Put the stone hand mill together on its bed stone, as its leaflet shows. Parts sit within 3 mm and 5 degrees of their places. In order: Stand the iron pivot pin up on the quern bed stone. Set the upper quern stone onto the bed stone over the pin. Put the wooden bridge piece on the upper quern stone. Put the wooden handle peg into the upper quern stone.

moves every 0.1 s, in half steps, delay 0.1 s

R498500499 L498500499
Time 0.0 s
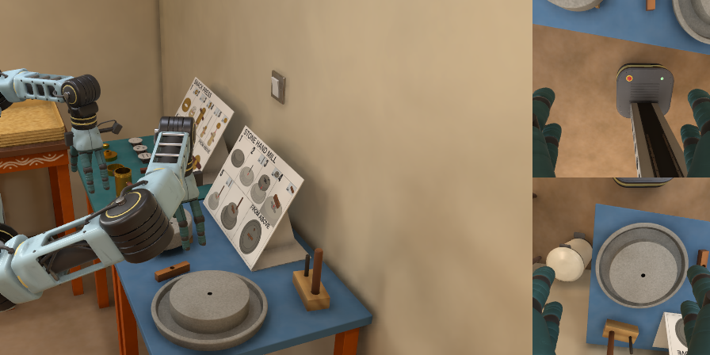C527 R458677538500600500445500584112t519434631i519566631m481566631r481434631e452630462 L395676596500600500555500416112t519566631i519434631m481434631r481566631e328634630

B503501501
B511504503
R500500500 L500500500 B521508505
B531512507
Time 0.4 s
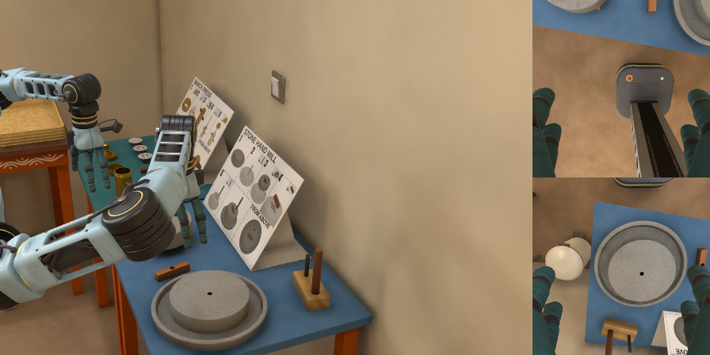C527 R460676542500600500445500583112t519434631i519566631m481566631r481434631e455630467 L396676599500600500555500417112t519566631i519434631m481434631r481566631e330634633

B539515509
B546518511
B550520512
B552520512
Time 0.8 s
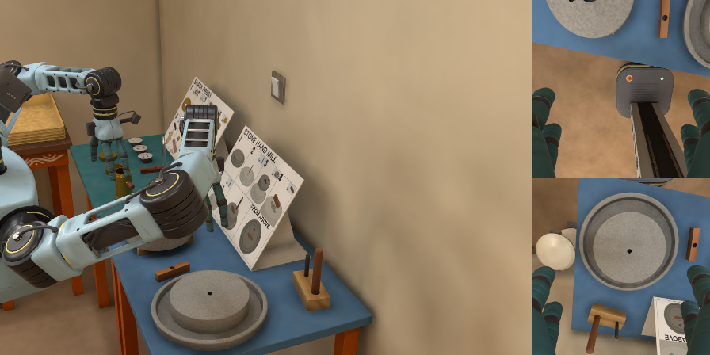C527 R472677563500600500442500582112t519434631i519566631m481566631r481434631e468630487 L406676618500600500558500418112t519566631i519434631m481434631r481566631e338634649

B551520512
B548519512
B544517511
B537514509
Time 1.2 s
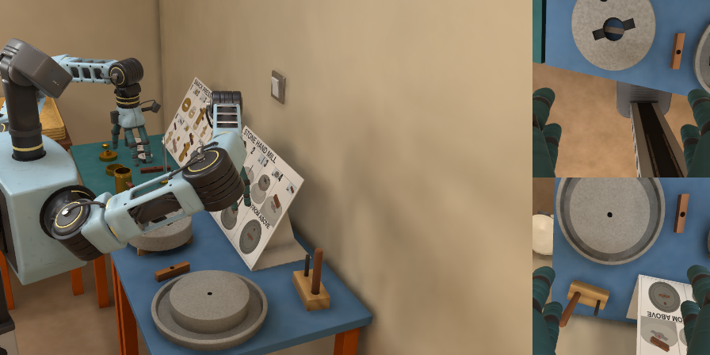C527 R481677584500600500440500580112t519434631i519566631m481566631r481434631e478630504 L414676637500600500560500420112t519566631i519434631m481434631r481566631e343634663

B528511506
B517507504
B507503502
hold
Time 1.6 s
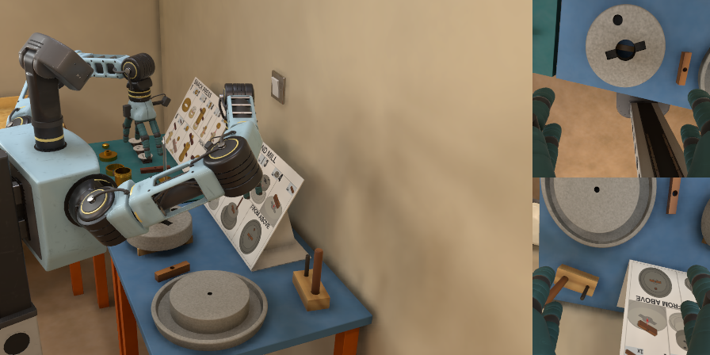C527 R487677596500600499438500579112t519434631i519566631m481566631r481434631e486630518 L418676647500600499562500421112t519566631i519434631m481434631r481566631e348634675

hold
hold
hold
hold
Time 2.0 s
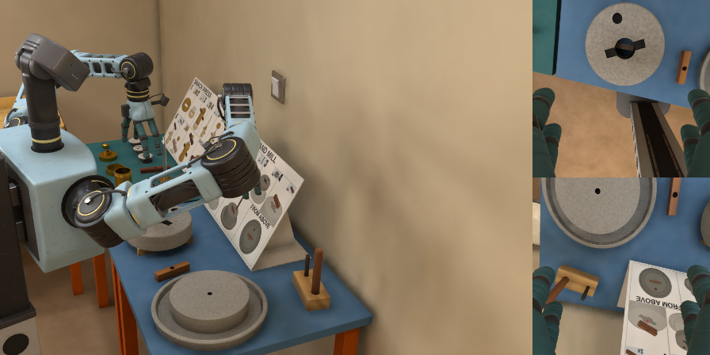C527 R486676594500600500438500579112t519434631i519566631m481566631r481434631e486630518 L418676646500600500562500421112t519566631i519434631m481434631r481566631e348634675

hold
hold
hold
hold
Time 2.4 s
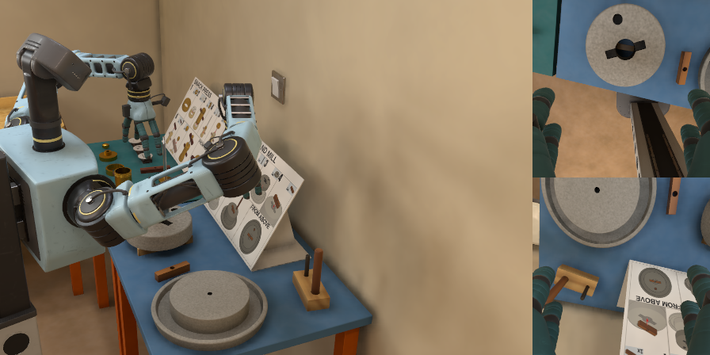C527 R486677595500600500438500579112t519434631i519566631m481566631r481434631e486630519 L418676646500600500562500421112t519566631i519434631m481434631r481566631e348634675

hold
R503502499500494500500t500506500i500494500m500494500r500506500
R507506499500484500500t500512500i500488500m500488500r500512500
R519514498500470500500t500512500
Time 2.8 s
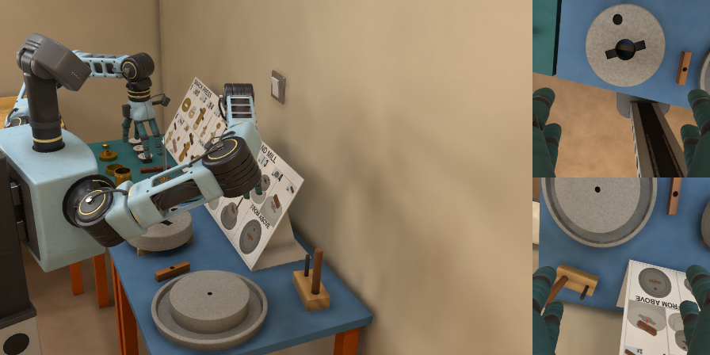C527 R487677595500600500436500577104t519440632i519561632m481561632r481439632e486630519 L418676647500600500562500421112t519566631i519434631m481434631r481566631e348634675

R528522499500454500500t500511500i500489500m500489500r500511500
R538528500500438500500t500511500i500489500m500489500r500511500
R546534501501428498500t500511500i500489500m500489500r500511500
R549538501501422498500t500511500i500489500m500489500r500511500
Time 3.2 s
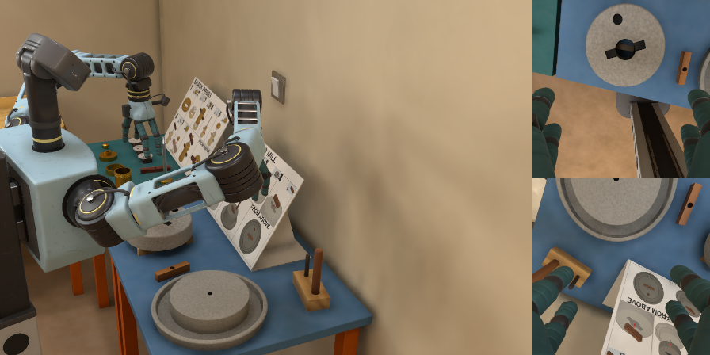C527 R493682595499600500414500551077t519455631i519547632m481547632r481453632e488634519 L418676647500600500562500421112t519566631i519434631m481434631r481566631e348634675

R551538501501420498500t500511500i500490500m500490500r500510500
R551538501501418498500t500511500i500489500m500489500r500511500
R551538501501418498500t500505500i500489500m500489500r500511500
R551538501501418498500t500505499i500496499m500496499r500504499
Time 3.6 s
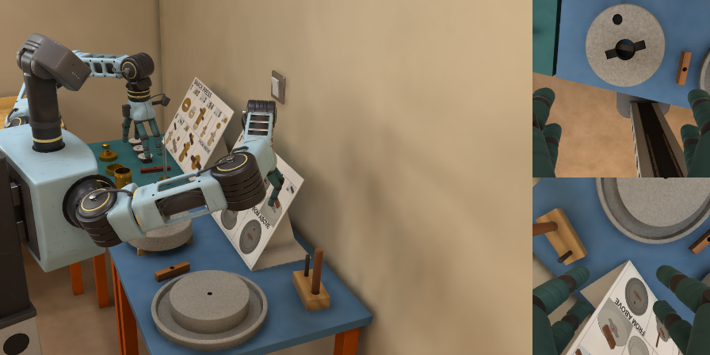C527 R502689596500600500400500505052t519467631i519535632m481535632r481465632e490640520 L418676647500600500562500421112t519566631i519434631m481434631r481566631e348634675

R551538501501418498500t500501499
R551538501501418498500t500507499i500492499m500492499r500508499e504520513
R551540501501418498500t500501500i500497500m500497500r500503500e503518515
R551538501501418498500t500506500i500490499m500490499r500510499
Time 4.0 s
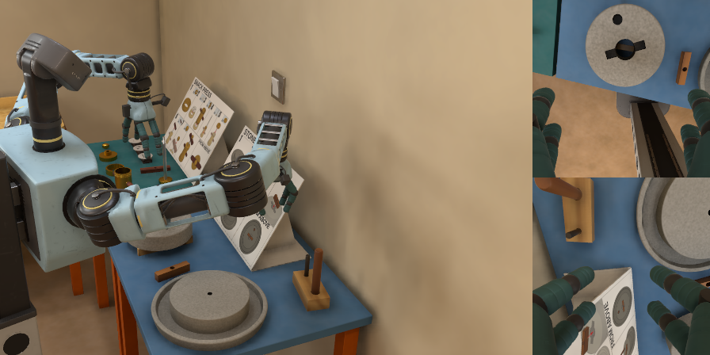C527 R512696596499600500410499456042t519471631i519530631m481530631r481470631e491643522 L418676647500600500562500421112t519566631i519434631m481434631r481566631e348634675

R551538501501418498500t500498500i500501500m500501500r500499500
R551538501501418498500
R551538501501420498500
R546536501501424498500
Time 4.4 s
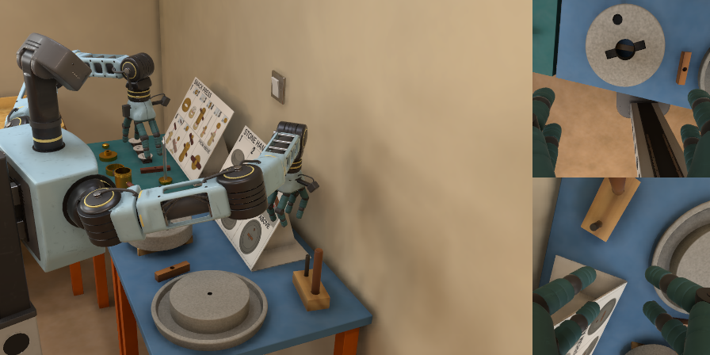C527 R521703597499600500442499419044t519470631i519530631m481530631r481470631e491648526 L418676647500600500562500421112t519566631i519434631m481434631r481566631e348634675

R545532501501430498500
R536526500501440498500
R530522499501452498500
R520514501501466498500
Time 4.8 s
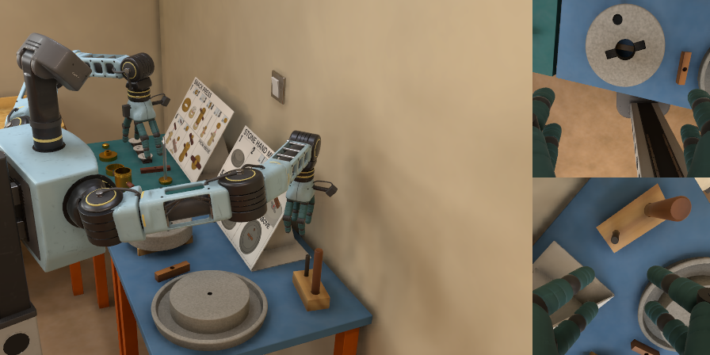C527 R528708597499600500476500403045t519469631i519530631m481530631r481470631e491651530 L418676647500600500562500421112t519566631i519434631m481434631r481566631e348634675

R512510499501478498500
R505504498501488498500
hold
hold
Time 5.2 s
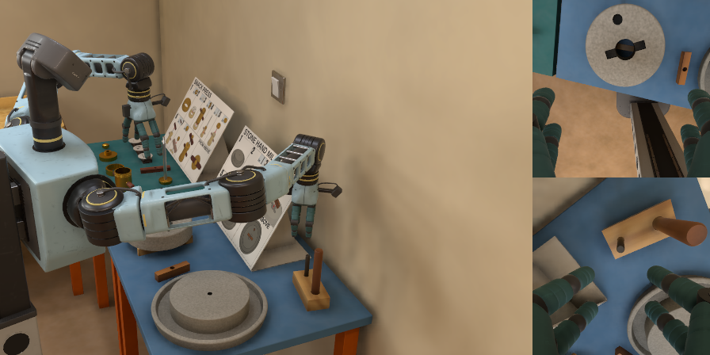C527 R530709597500600500486500401045t519469631i519530631m481530631r481470631e491652531 L418676647500600500562500421112t519566631i519434631m481434631r481566631e348634675

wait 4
R496496498
hold
hold
hold
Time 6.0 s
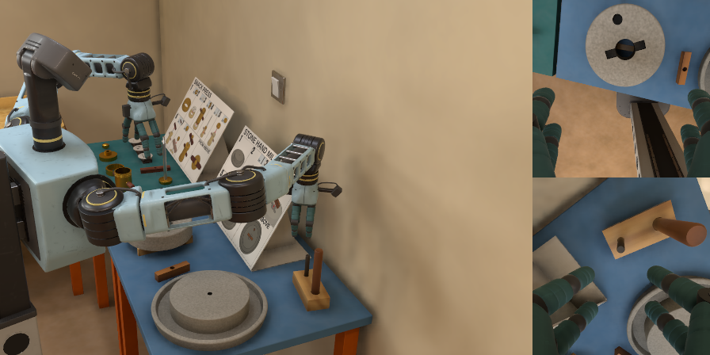C527 R530709597500600500486500401045t519469631i519530631m481530631r481470631e491652530 L418676647500600500562500421112t519566631i519434631m481434631r481566631e348634675

R497508496t500504500i500495500m500495500r500505500
R496520498
R498544499t500504500
R498564499t500504500i500495500m500496500r500504500
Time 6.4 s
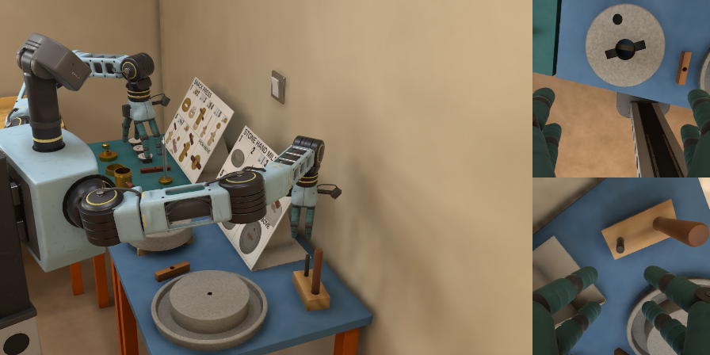C527 R529712597500600500486500401037t519473631i519526631m481526631r481474631e492653530 L418676647500600500562500421112t519566631i519434631m481434631r481566631e348634675

R498582499t500504500i500496500m500496500r500504500
R498584499t500504500i500496500m500496500r500504500
R498576499t500504500i500496500m500496500r500504500
R496564498t500504500i500496500m500496500r500504500
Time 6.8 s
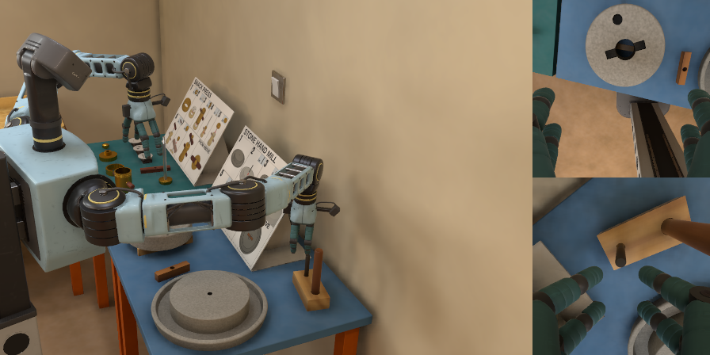C527 R530726598500600500486500401028t519478631i519522631m481522631r481478631e492659532 L418676647500600500562500421112t519566631i519434631m481434631r481566631e348634675

R496546498t500504500i500496500m500496500r500504500
R498530499t500504500i500496500m500496500r500504500
Rt500504500i500496500m500496500r500504500
R498504499t500504500i500496500m500496500r500504500
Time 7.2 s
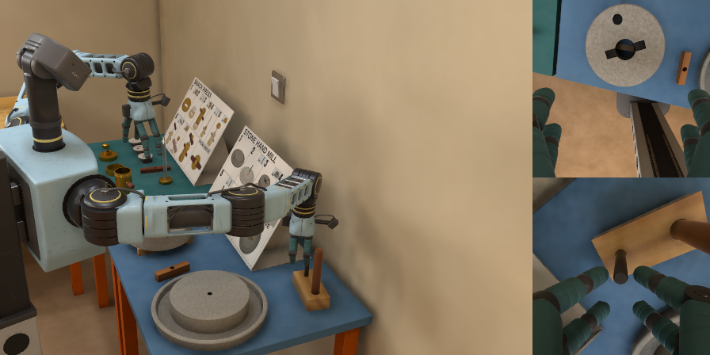C527 R529733598500600500486500401018t519483631i519517631m481518631r481482631e491662532 L418676647500600500562500421112t519566631i519434631m481434631r481566631e348634675

Rt500504500i500496500m500496500r500504500
Rt500504500i500496500m500501500r500499500
Rt500504500i500496500
Rt500504500i500501500
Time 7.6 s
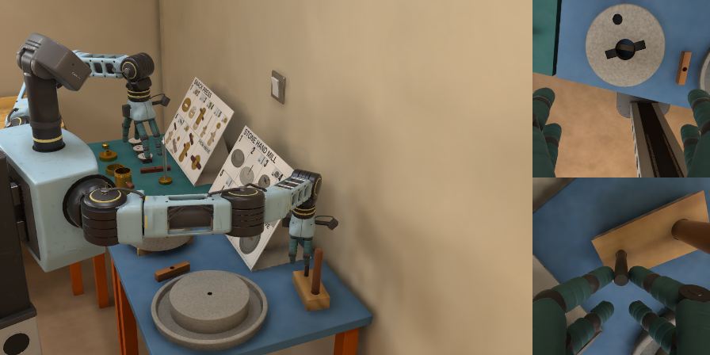C527 R529733598500600500486500401011t519487631i519514631m481516631r481484631e491662532 L418676647500600500562500421112t519566631i519434631m481434631r481566631e348634675

Rt500499500i500499500m500499500r500501500
Rt500503498i500493497m500492498r500508498
Rt500504498i500489496m500490497r500510497
Rt500504499i500493498m500494498r500506498
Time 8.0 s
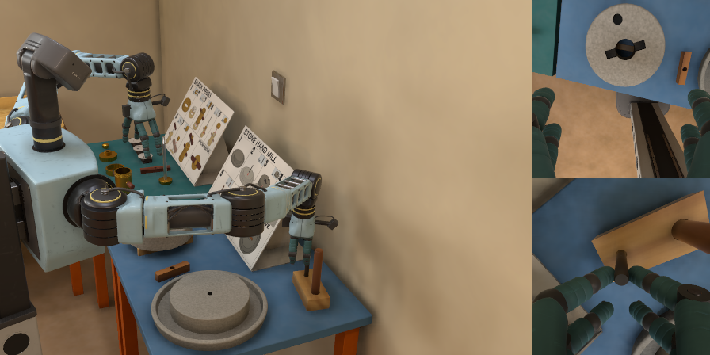C527 R529733598500600500486500401008t519488630i519512630m481512630r481488630e491662532 L418676647500600500562500421112t519566631i519434631m481434631r481566631e348634675

Rt500504499m500497499r500503499
Rm500499500r500501500
Rt500505498i500493497m500498499r500502499
Ri500492497m500497499r500503499
R498486499t500506498i500491497
R497470496
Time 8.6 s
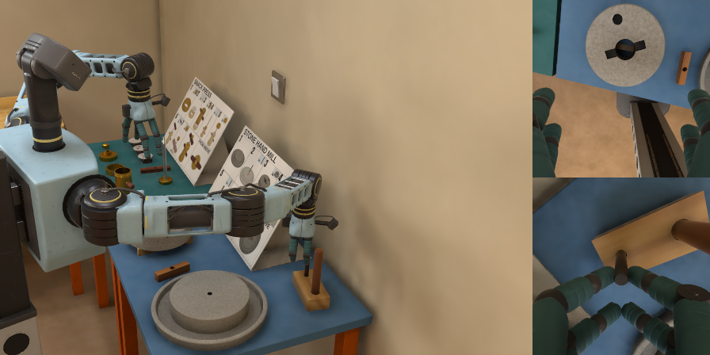C527 R529733598500600500486500401007t519489630i519512631m481507628r481493628e491662532 L418676647500600500562500421112t519566631i519434631m481434631r481566631e348634675

R497448496
R496434495i500490496m500498499r500502499
R484436492t500506498i500489496m500497499r500503499
R466446483t500507497i500488495m500495498r500505498e503466468
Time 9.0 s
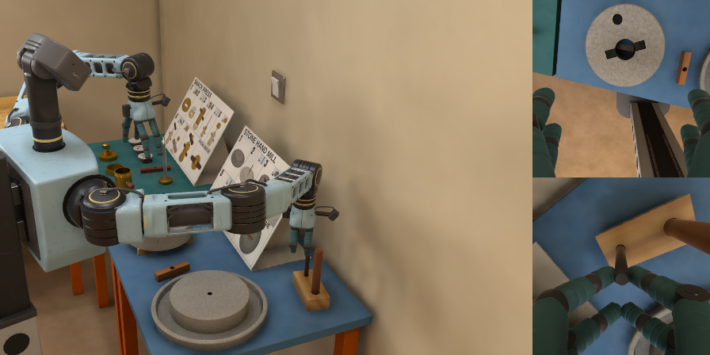C527 R529723597500600500486500401007t519489630i519512631m481507628r481493628e492658530 L418676647500600500562500421112t519566631i519434631m481434631r481566631e348634675

R435462469t500509497i500486494m500494498r500506498
R408476452t500510496i500485493m500493497r500507497
R383482440m500493497r500507497
R368486432i500484493
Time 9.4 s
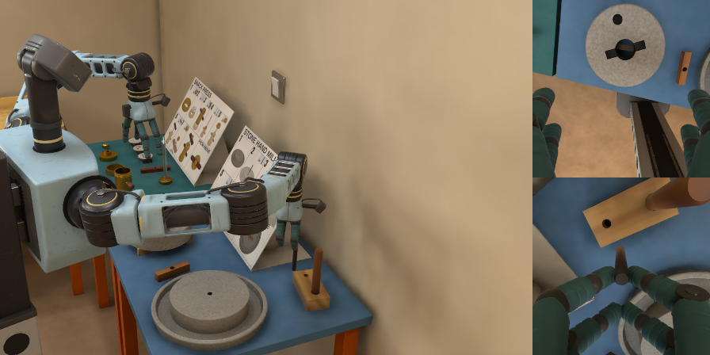C527 R515718590501600501486501401006t519489630i519512631m481506628r481494628e493653517 L418676647500600500562500421112t519566631i519434631m481434631r481566631e348634675

R360486430
R359486430
R364486432
R375486438
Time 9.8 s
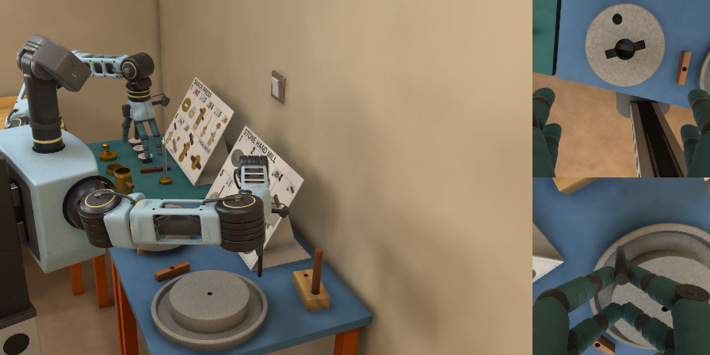C527 R492715579502600501486501401006t519489630i519511631m481506628r481494628e491653502 L418676647500600500562500421112t519566631i519434631m481434631r481566631e348634675

R392490447e488494462
R412492457
R437494470
R457496478
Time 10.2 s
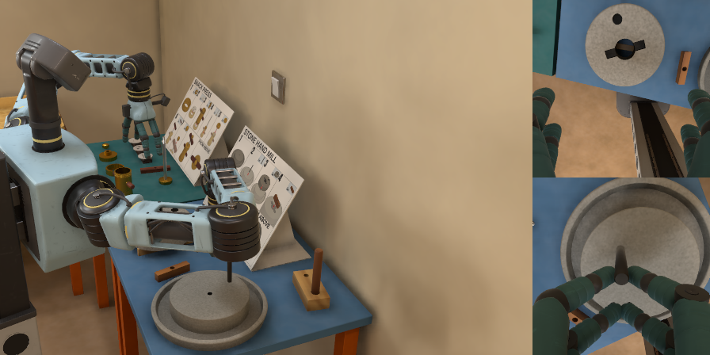C527 R476714571501600501486501401006t519489630i519511631m481506628r481494628e489652495 L418676646500600500562500421112t519566631i519434631m481434631r481566631e348634675

R477498488499498502500
hold
hold
hold
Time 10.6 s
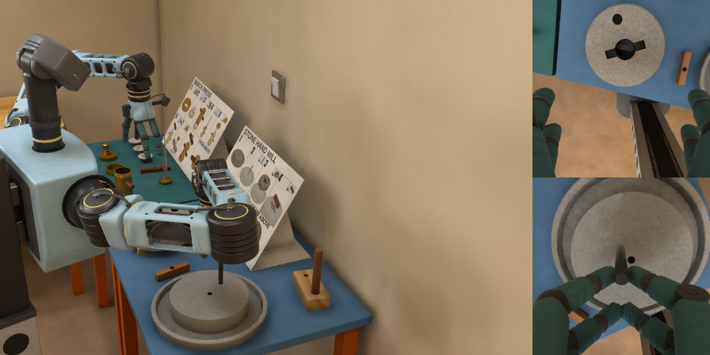C527 R473714569500600501487501401006t519489630i519511631m481506628r481494628e488652494 L418676647500600500562500421112t519566631i519434631m481434631r481566631e348634675

B499500500
B492503499
B482507498
B478508498
B484506499
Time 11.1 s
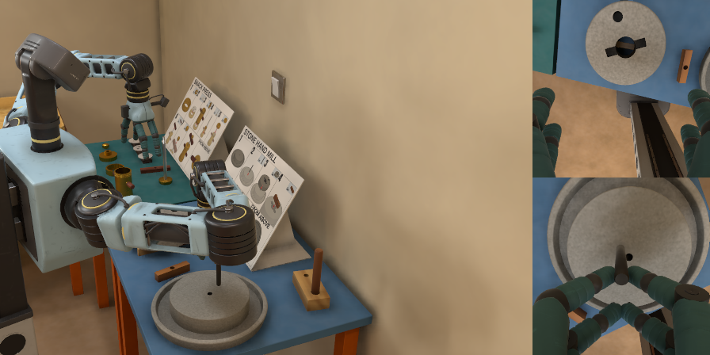C527 R469714568500600500486500401006t519489630i519511631m481506628r481494628e482652492 L414676645499600500561500421112t519566631i519434631m481434631r481566631e342634673

hold
hold
hold
hold
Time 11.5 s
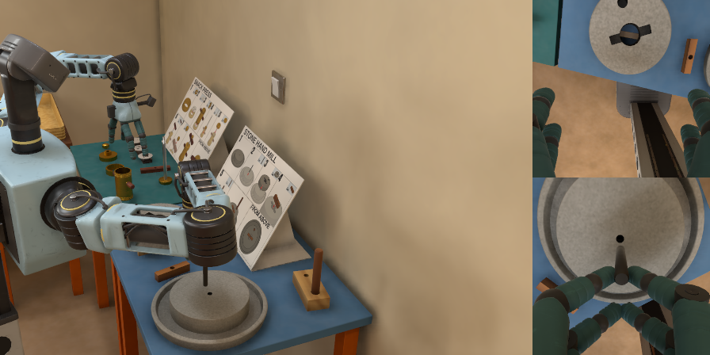C527 R465714567500600500486500401006t519489630i519511631m481506628r481494628e480652492 L411676644500600500561500421112t519566631i519434631m481434631r481566631e341634672

hold
hold
hold
hold
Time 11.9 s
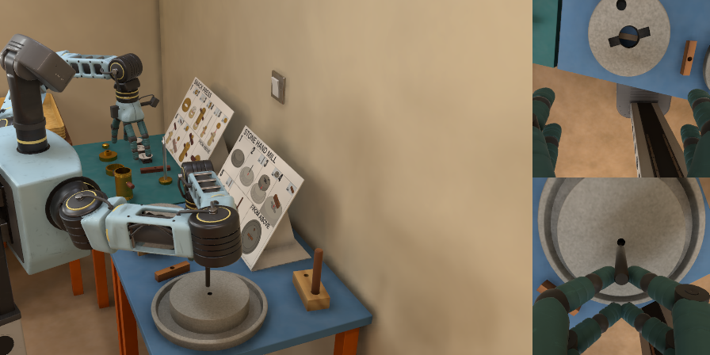C527 R465714566500600501486501401006t519489630i519511631m481506628r481494628e480652492 L410676644500600500561500421112t519566631i519434631m481434631r481566631e341634672

hold
hold
hold
hold
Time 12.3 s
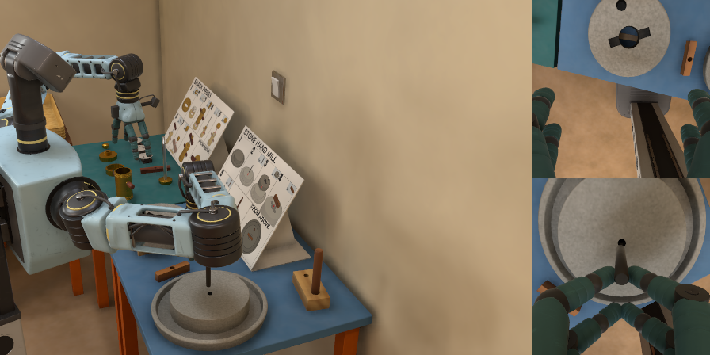C527 R466714567500600500486500401006t519489630i519511631m481506628r481494628e480652492 L411676644500600500561500421112t519566631i519434631m481434631r481566631e341634672

R498506499
R498514499
R498520499
R498518499
